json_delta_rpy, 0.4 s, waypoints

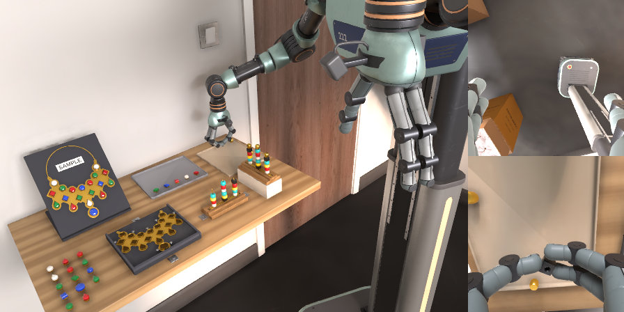R 342 -528 53, 0 -1 -100, 95 31 0, 5, tips 0 -13 129, 12 6 130, -12 12 131. L 348 383 496, 0 0 -100, 0 -100 0, 126, tips 0 75 145, 12 -74 147, -12 -74 147. Base. Camera 630 745 739, -22 -84 -49, -95 29 -8

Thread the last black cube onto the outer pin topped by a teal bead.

{"right": {"position": {"x": 35.5, "y": 94.3, "z": 18.9}, "rotation": {"roll": 0.4, "pitch": 0.0, "yaw": -17.8}, "grip": 0.00, "thumb": {"thumb_x": 0.0, "thumb_y": 1.8, "thumb_z": -0.8}, "index": {"index_x": 0.0, "index_y": 0.2, "index_z": 0.0}, "middle": {"middle_x": 0.0, "middle_y": -3.5, "middle_z": -1.3}}, "left": {"position": {"x": 1.1, "y": 1.0, "z": -0.5}, "rotation": {"roll": -0.1, "pitch": 0.0, "yaw": 0.0}}, "base": {"forward": 0.1, "left": 0.0, "turn_left": 0.0}}
